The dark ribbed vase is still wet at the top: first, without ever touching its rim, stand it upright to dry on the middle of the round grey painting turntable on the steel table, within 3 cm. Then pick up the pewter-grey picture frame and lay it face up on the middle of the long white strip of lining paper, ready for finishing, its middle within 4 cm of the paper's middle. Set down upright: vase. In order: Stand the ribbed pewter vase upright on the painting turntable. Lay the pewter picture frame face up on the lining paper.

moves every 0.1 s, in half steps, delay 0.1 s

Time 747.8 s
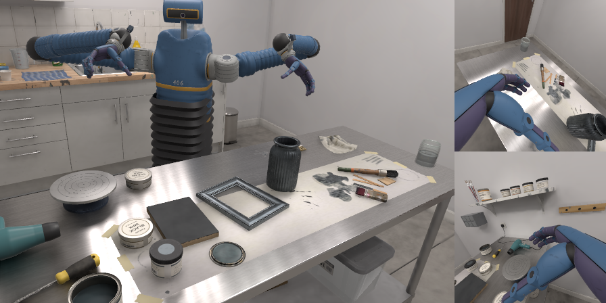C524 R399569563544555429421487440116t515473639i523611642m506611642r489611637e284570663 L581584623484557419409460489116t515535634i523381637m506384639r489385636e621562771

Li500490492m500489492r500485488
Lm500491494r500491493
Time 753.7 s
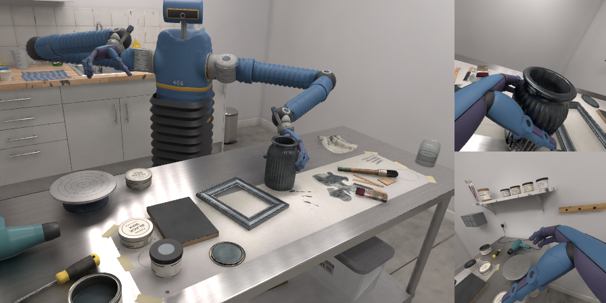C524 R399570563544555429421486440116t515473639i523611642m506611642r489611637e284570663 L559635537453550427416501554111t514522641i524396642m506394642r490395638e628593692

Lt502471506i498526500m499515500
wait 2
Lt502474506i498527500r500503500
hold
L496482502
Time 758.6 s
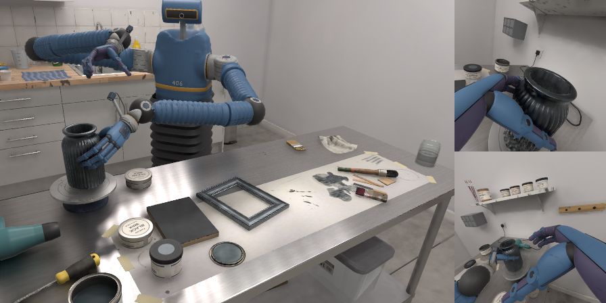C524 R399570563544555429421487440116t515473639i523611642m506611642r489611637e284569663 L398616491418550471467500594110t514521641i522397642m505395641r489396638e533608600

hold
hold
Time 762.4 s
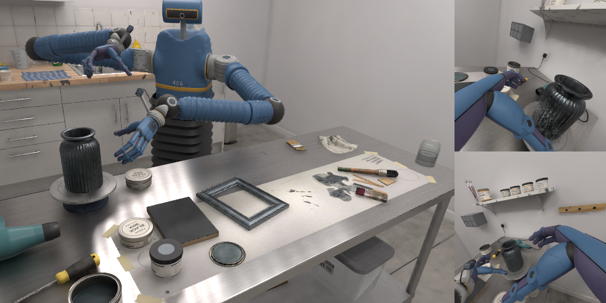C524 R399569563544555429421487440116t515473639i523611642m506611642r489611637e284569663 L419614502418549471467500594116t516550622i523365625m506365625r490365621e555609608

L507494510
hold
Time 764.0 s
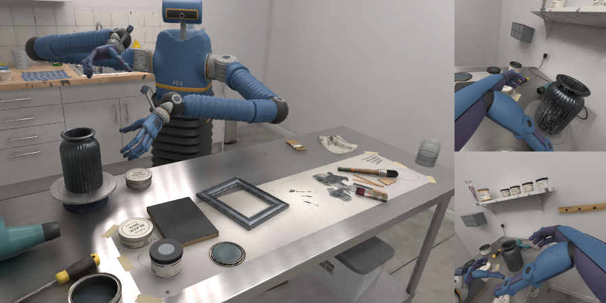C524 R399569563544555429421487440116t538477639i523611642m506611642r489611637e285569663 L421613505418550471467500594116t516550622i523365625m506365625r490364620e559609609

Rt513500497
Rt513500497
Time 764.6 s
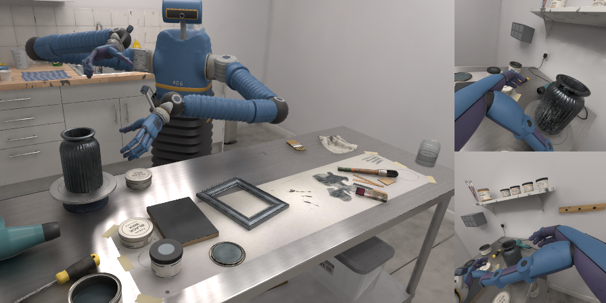C524 R399569563544555429421487440116t564478632i523611642m506611642r489611637e285569663 L421613505418550471467500594116t516550622i523365625m506365625r490364620e559609609

Rt512502495
Rt512502494
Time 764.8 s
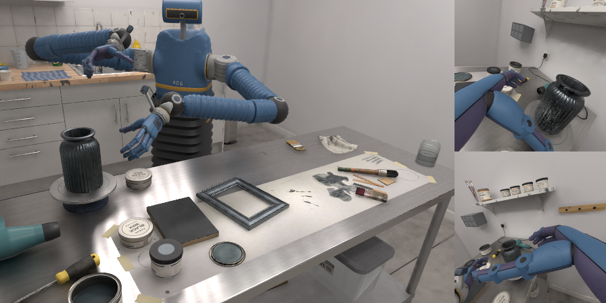C524 R399569563544555429421487440116t572479629i523611642m506611642r489611637e285569663 L421613505418550471467500594116t516550622i523365625m506365625r490364620e559609609

Rt512502494
R500494506t511502493
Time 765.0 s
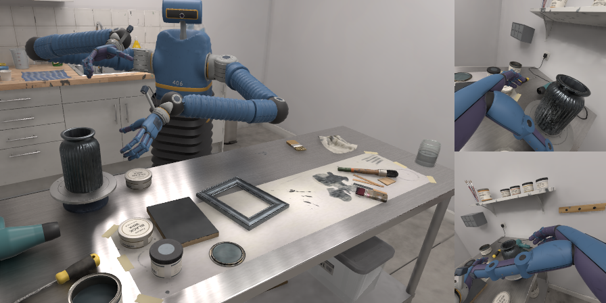C524 R399569563544555429421487440116t581480625i523611642m506611642r489611637e285569663 L421613505418550471467500594116t516550622i523365625m506365625r490364620e559609609

Rt511502493
Rt511502493
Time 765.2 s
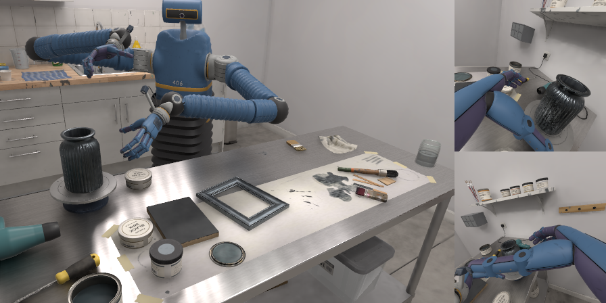C524 R399569563544555429421487440114t588482621i523611642m506611642r489611637e284569663 L421613505418550471467500594116t516550622i523365625m506365625r490364620e559609609

R500496503t511502492
Rt510503492
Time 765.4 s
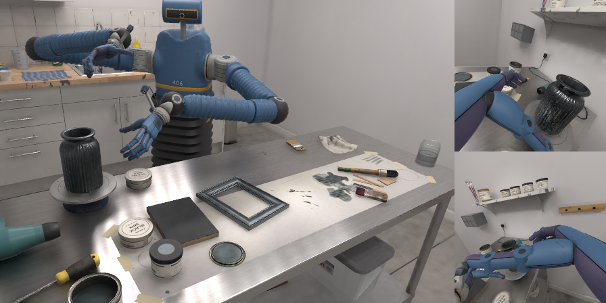C524 R399569563544555429421487440113t596482616i523611642m506611642r489611637e284569663 L421613505418550471467500594116t516550622i523365625m506365625r490364620e559609609

Rt510503492
Rt510503491e504516493
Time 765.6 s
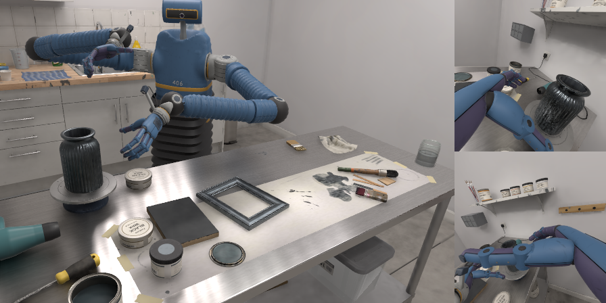C524 R399569563544555429421487440111t604485609i523611642m506611642r489611637e284569663 L421613505418550471467500594116t516550622i523365625m506365625r490364620e559609609

R500496503t509504491e505540486 Le496504499
Rt509504491e509562478 L499496501e496504499
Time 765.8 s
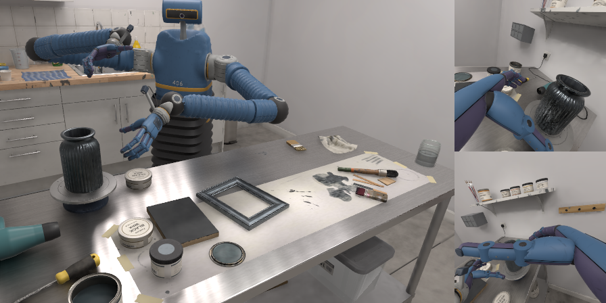C524 R399569564544555429421486440109t610487604i523611642m506611642r489611637e285570663 L421613505418550471467500594116t516550622i523365625m506365625r490364620e559609609

Rt509504491e511570477 Le494494497
Rt508505490e513572477
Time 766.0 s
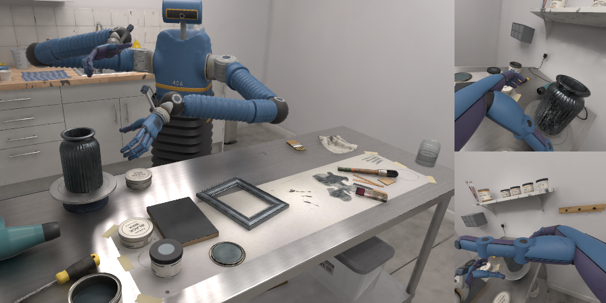C524 R399569563544555429421487440106t617490597i523611642m506611642r489612637e286579660 L421613505418550471467500594116t516550622i523365625m506365625r490364620e559608609

Rt508505490e515570478 L500494503
Rt507505490e518572478
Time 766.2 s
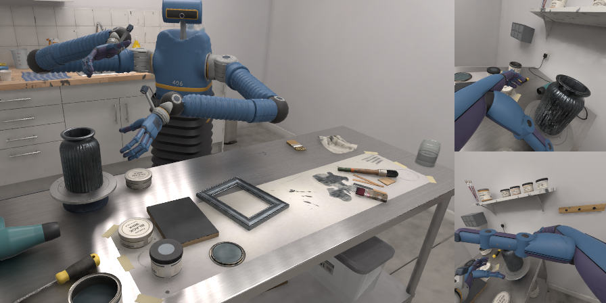C524 R399569563544555429421487440103t621492591i523611642m506611642r489612637e287582658 L421613505418550471467500594116t516550622i523365625m506365625r490364620e559608609

Rt507502488e521574478
Rt506503488e528574477
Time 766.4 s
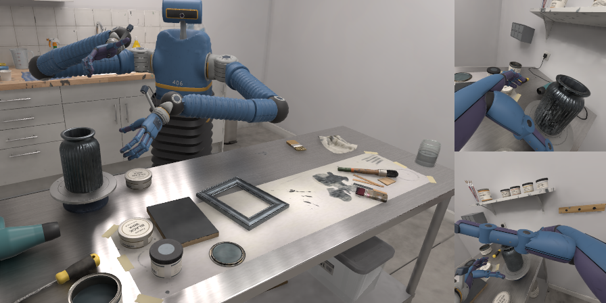C524 R399569564544555429421487440100t628496582i523611642m506611642r489612637e289593655 L421613505418550471467500594116t516550622i523365625m506365625r490364620e559608609

Rt506501487e529572478
Rt506502487e530570479
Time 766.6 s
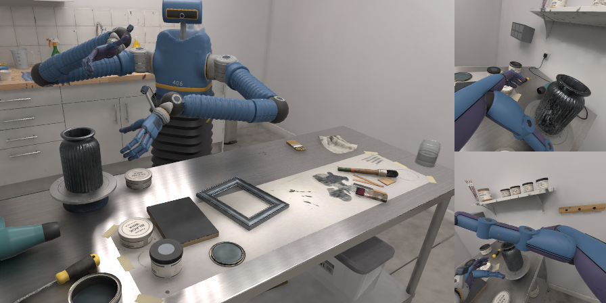C524 R399569563544555429421487440098t631498576i523611642m506611642r489612637e291597654 L421613505418550471467500594116t516550622i523365625m506365625r490364620e559608609

Rt506504488e525556485
Rt505508490
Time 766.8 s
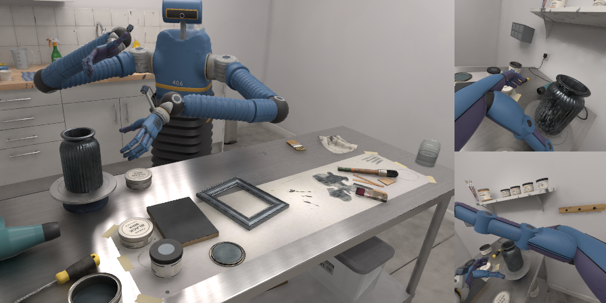C524 R399569563544555429421487440097t635498567i523611642m506611642r489612637e294603652 L421613505418550471467500594116t516550622i523365625m506365625r490364620e559608609

Rt504510491
Rt503509490
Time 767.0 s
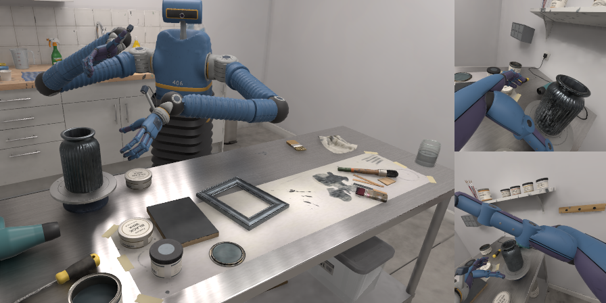C524 R399569563544555429421487440092t638504560i523611642m506611642r489612637e295606651 L421613504418550471467500594116t516550622i523365625m506365625r490364620e559608609

Rt503508489
Rt503506488
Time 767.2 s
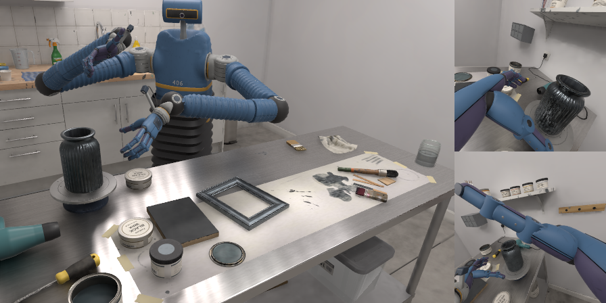C524 R399569564544555429421487440085t640511554i523611642m506611642r489612637e295606651 L421613505418550471467500594116t516550622i523365625m506365625r490364620e559608609

Rt502504491 Lt500500501i500501501m500501501r500501501
R516510498499496504500 L517498499503498497500t499497504i500504504m500504504r500504504
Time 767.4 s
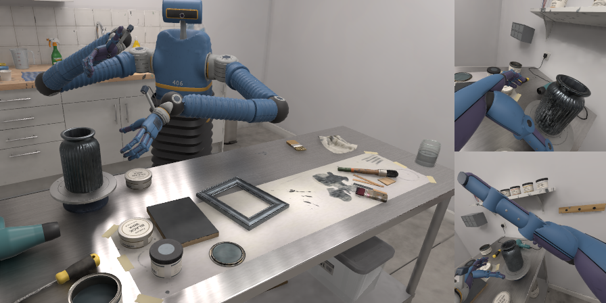C524 R399569563544555429421487440081t643515544i523611642m506611642r489612637e295606651 L421613505418550471467500594116t516549623i523365625m506365625r490365620e559608609

R538528492497488509500 L542500496504498493500t499494506i500508506m500507506r500507506
R560548485496480513500 L569502491507496490500t500492508i500510508m500510508r500509508
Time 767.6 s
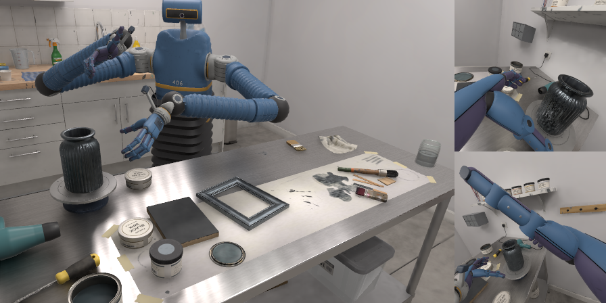C524 R403572562545556431424484437080t643516543i523611642m506611642r489612637e297607650 L425613504419552471466500594116t515546626i523370629m506369629r490369624e561607610

R574556482495474517500 L585504489508492488500t500490508i500510508m500510508r500510508
R579560483495470520500 L590506489511492486500t500491505i500510508m500511508r500511507
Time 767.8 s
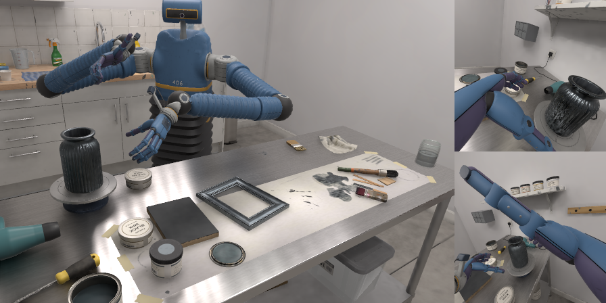C524 R408577561547557433429480433080t643516543i523611642m506611642r489612637e297608650 L432614503421555471465498594116t516537634i523375633m506375633r490373628e563606611

R576560483495468520500 L590508489512492484500t499494503i500511507m500510507r500511506
R570556484495468520500e521528489 L592504487514490483500t500491504i500511505m500511505r500511505
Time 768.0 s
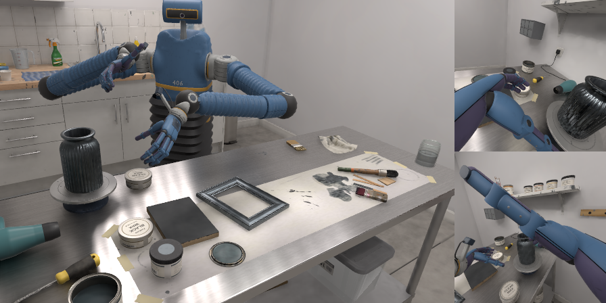C524 R417583559549560437438473426080t643516543i523611642m506611642r489612637e300610648 L442616501425560471462497592116t515534635i523381639m506382638r490381633e568604613

R566554482495466520500 L592504487514490480500t500496502i500511503m500511503r500510503
R565550484494466521500 L592504487515490478500t500496502i500510501m500510501r500510502
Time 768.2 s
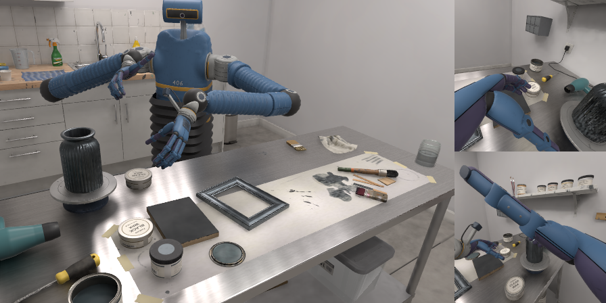C524 R426591557552564444453467418080t643516543i523611642m506611642r489612637e303613646 L454617499432567472457494590116t515527639i523391642m506391642r490390637e573600616

R562548484494466521500 L592506487515488478500t500495502i500510500m500510500r500510501
R560546485495468520500 L593504486516488480500t500492503i500510500m500510500r500510500
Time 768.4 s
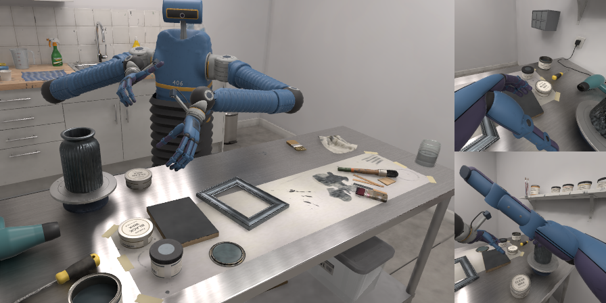C524 R433597555553567449466461414080t643516543i523611642m506611642r489612637e305613645 L465618498438574473453493588112t515524640i523398642m506397642r490397638e575597618

R560546485495468520500 L590506486518488478500t500491502i500510500m500510500r500510500
R560546485495466520500 L590504486516488477500t500490501i500510500m500510500r500510500e501470499
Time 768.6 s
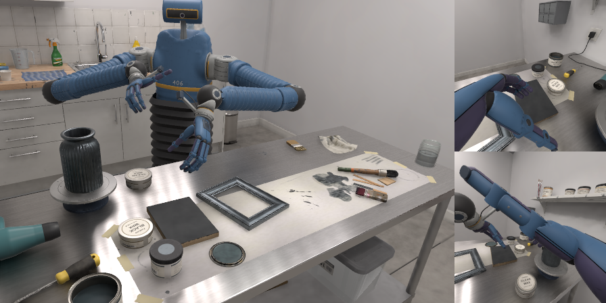C524 R438601554554570452476459412080t643516543i523611642m506611642r489612637e306613644 L472619496443578475450491586103t515521641i523403642m506403642r490402637e576596618

R559544484495466520500 L590506486516488477500t499493502i500504500m500505500r500505500
R560544485495468520500 L591504484516488477500t499492500m501500500r500503500
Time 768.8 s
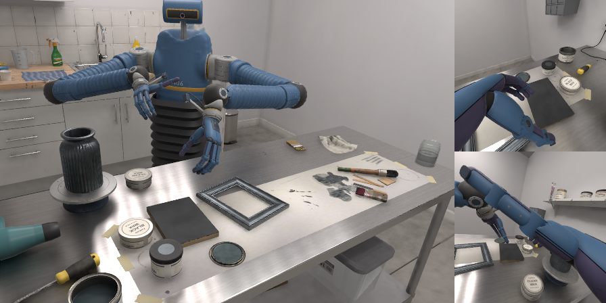C524 R445607552554573458490456411080t643516543i523611642m506611642r489612637e308613642 L483621495450584477445490583089t515513642i523409642m506409642r490408638e577593619

R562544487494468521500 L591506484516488477500t500492503i500505500m500502500
R563548485494468521500 L590510486515488478500t500502501i500502500m500502500
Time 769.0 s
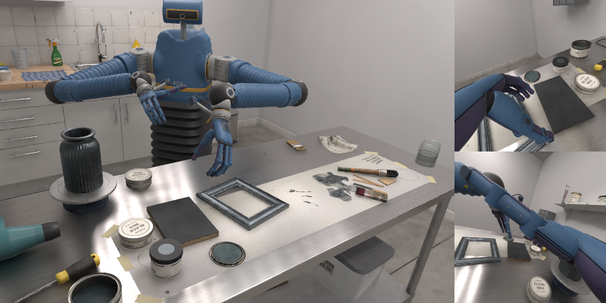C524 R453614550552577464507454412080t643516543i523611642m506611642r489612637e313611639 L495623493460590481440490579083t515508644i523410642m506409642r490409638e578590619

R563548485494466521500 L590514486515488478500t500499497
R563552485495466520500 L589516485514490480500t500496500i500501500m500501500
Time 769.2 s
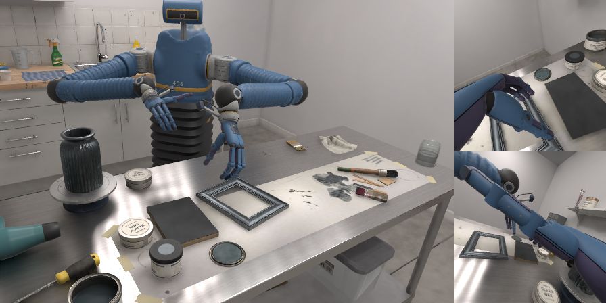C524 R458618549550580467518453414080t643516543i523611642m506611642r489612637e315609637 L503624492466592484437490577084t515510644i523412642m506411642r490410638e578589619

R565552484495468520500 L586520485514490480500t500487503i500507499m500504499
R567560484495468520500 L584526486512490481500t500501499i500499500m500500499
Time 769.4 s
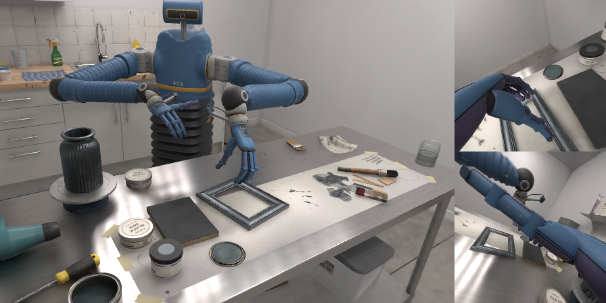C524 R465624547548583471532453418080t643516543i523611642m506611642r489612637e319606634 L513627490473595488434490574079t515506644i523413642m506411642r490410638e578588619

R570564484494468521500 L583530488511490483500t500504497i500498500m500499500
R570570484495470520500 L576536489511492486500t500503497i500496501
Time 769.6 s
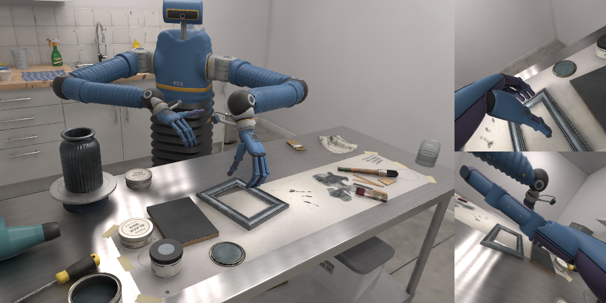C524 R472631545544586475545455423080t643516543i523611642m506611642r489612637e325603631 L522630488479597491430491571078t514506644i523413642m506412641r490410638e578588619

R567570484495472517500 L568540489508494488500t500499499i500499500
R556568487496480513500 L554542493505496491500i500499500
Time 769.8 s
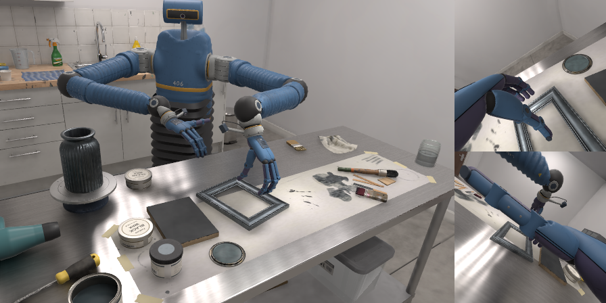C524 R480639544540589478556457429080t643516543i523611642m506611642r489612637e332599627 L530635487484599495428492569080t515507642i523412643m506411642r490410638e577589619

R544562492497488509500 L542542496503498494500
R531552496 L528536499501498496500
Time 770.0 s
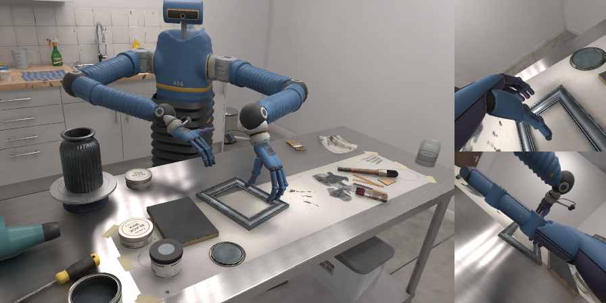C524 R487649542537591480564460434080t643516543i523611642m506611642r489612637e342598624 L537641486486599497427492568080t515506642i523411642m506411642r490410638e577591619

R521540498 L520530499
R510524501 L510518501
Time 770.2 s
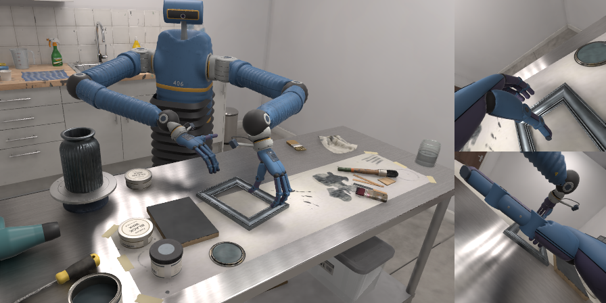C524 R489654541537591480564460435080t643516543i523611642m506611642r489612637e345601623 L540645485487599497426493567080t515506642i523411642m506411642r490410638e578592619

L503506503
R500498503
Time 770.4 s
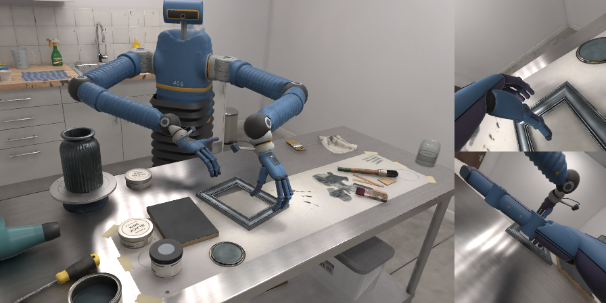C524 R490655541537591480564460435080t643516543i523611642m506611642r489612637e345602623 L540646485488599497426493567080t515506642i523411642m506411642r490410638e578593619

hold
hold
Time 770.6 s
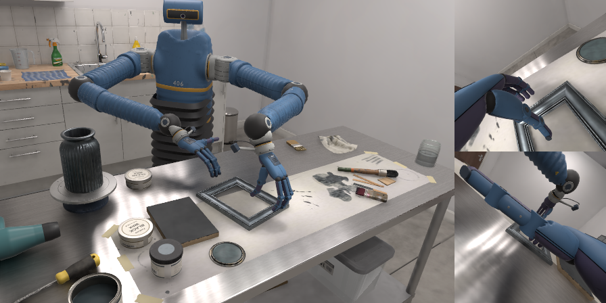C524 R490655541537591480564459435080t643516543i523611642m506611642r489612637e345602623 L540646486488599497426493567080t515506642i523411642m506411642r490410638e578593619

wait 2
R497496503 L496494502
hold
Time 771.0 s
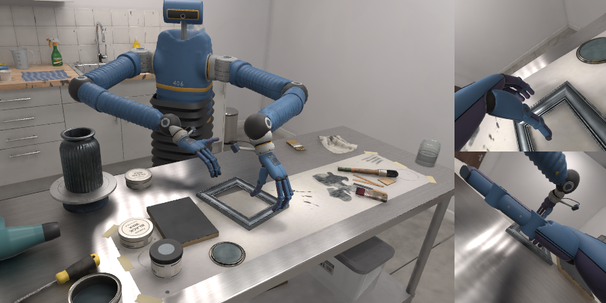C524 R490655541537591480564459435080t643516543i523611642m506611642r489612637e346602623 L540646485488599497426493567080t515506642i523411642m506411642r490410638e578593619

hold
R497496503
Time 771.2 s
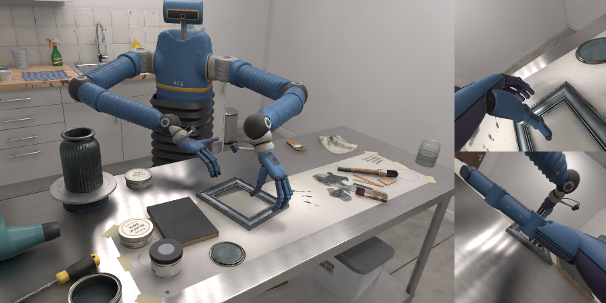C524 R490655541537591480564459435080t643516543i523611642m506611642r489612637e345602623 L540646485488599497426493567080t515506642i523411642m506411642r490410638e578593619

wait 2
L499496501
R499500501 L497500500
R499502499 L496504499
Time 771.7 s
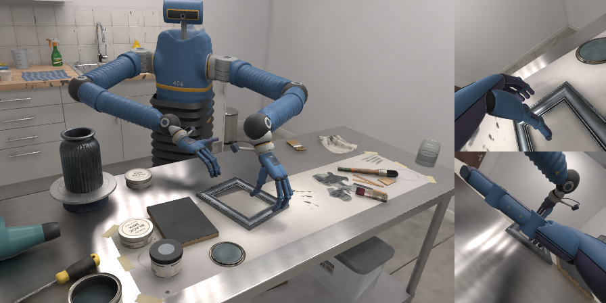C524 R489655541537591480564459435080t643516543i523611642m506611642r489612637e345603623 L540646485488599497426493567080t515506642i523411642m506411642r490410638e577593619

R499504499 L496506496
R500504500 L496504496
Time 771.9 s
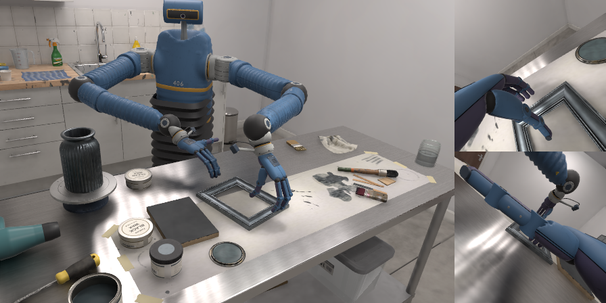C524 R489656541537591480564460434080t643516543i523611642m506611642r489612637e346603623 L540647485488599497427493567080t515506642i523411642m506411642r490410638e577593619

R500504500 L497504497
R499504499 L497504497
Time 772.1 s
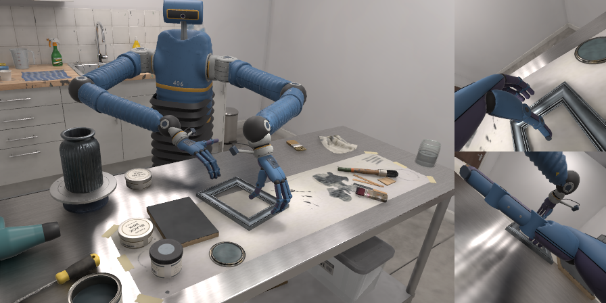C524 R489656540537591480564460434080t643516543i523611642m506611642r489612637e346603623 L540648484488599497426493567080t515506642i523411642m506411642r490410638e576594618

R499504499 L497504497
R499504499 L494504497
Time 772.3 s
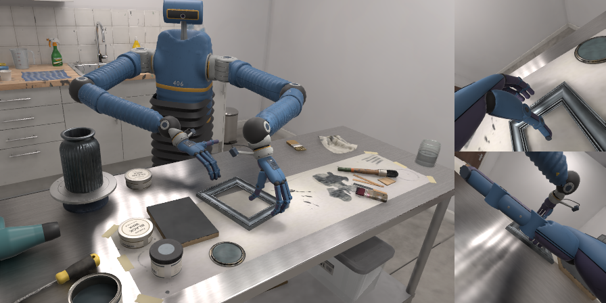C524 R490657540537591480564460435080t643516543i523611642m506611642r489612637e346603623 L540649483488599497426493567080t515506642i523411642m506411642r490410638e576594618

R497504500 L496506499
R499504501 L497506500
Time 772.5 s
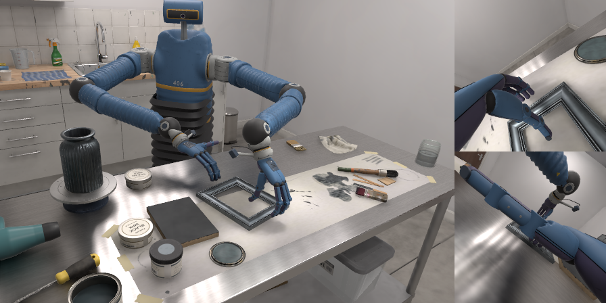C524 R490658539537591480564460435080t643516543i523611642m506611642r489612637e347604623 L539650483488599497426493567080t515506642i523411642m506411642r490410638e575594617

R497506503 L499506501
R499508504 L497506503
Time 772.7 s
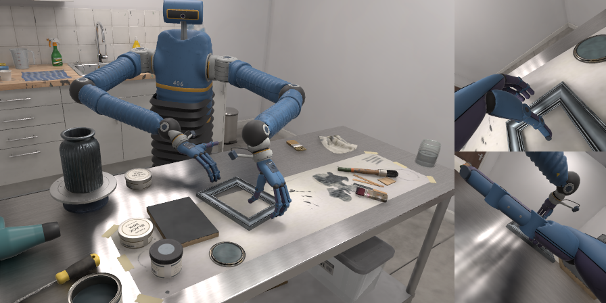C524 R490659539537591480564459435080t643516543i523611642m506611642r489612637e347604623 L539651483488599497426493567080t515506642i523411642m506411642r490410638e575595617

R497508503 L497508503
R500508503 L499508501
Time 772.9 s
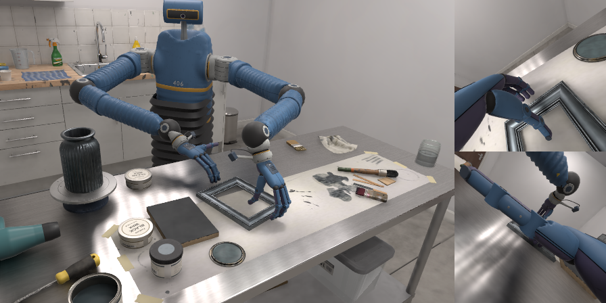C524 R490661539537591480564459435080t643516543i523611642m506611642r489612637e347606623 L539653483488599497426493567080t515506642i523411642m506411642r490410638e575596617

R499508501 L500506503
R499508504 L499506504
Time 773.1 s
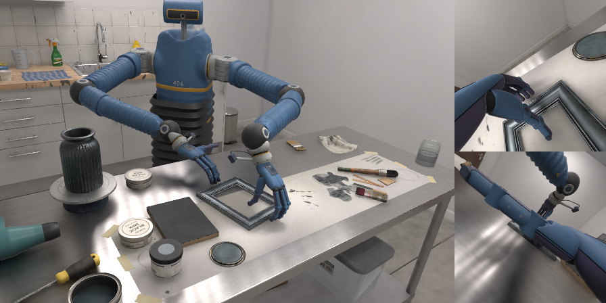C524 R490662539537591480564459435080t643516543i523611642m506611642r489612637e347607623 L539654482488599497426493567080t515506642i523411642m506411642r490410638e575596617

R499508504 L499506504
R499508504 L497506503
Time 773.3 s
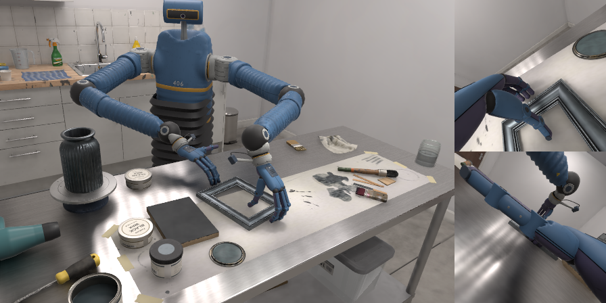C524 R490663539537591480564460434080t643516543i523611642m506611642r489612637e347607623 L539655483488599497426493567080t515506642i523411642m506411642r490410638e575596617

R499508501 L497508503
R499494501 L497494503
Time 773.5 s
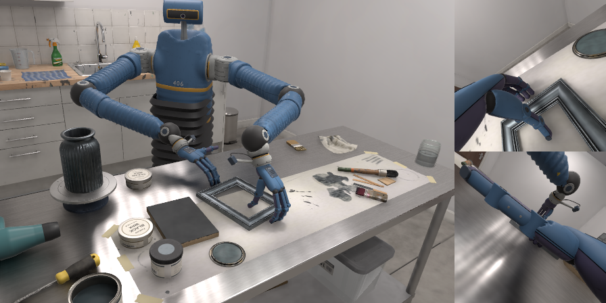C524 R490664539537591480564459435080t643516543i523611642m506612642r489612637e347608623 L539656483488599496426493567080t515506642i523411642m506411641r490410638e575597617

L499494501m500499502
hold
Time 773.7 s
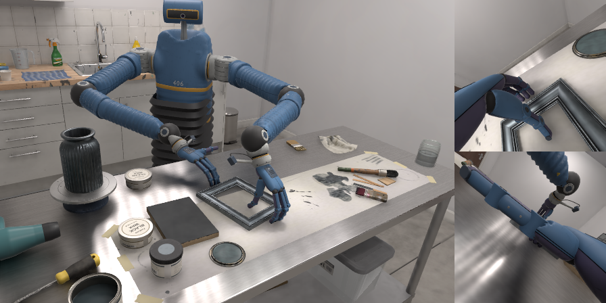C524 R490663539537591480564459435080t643516543i523611642m506612642r489612637e347608623 L539655483488599496426494567080t515506642i523411642m506411642r490410638e575596617

R499496504
hold
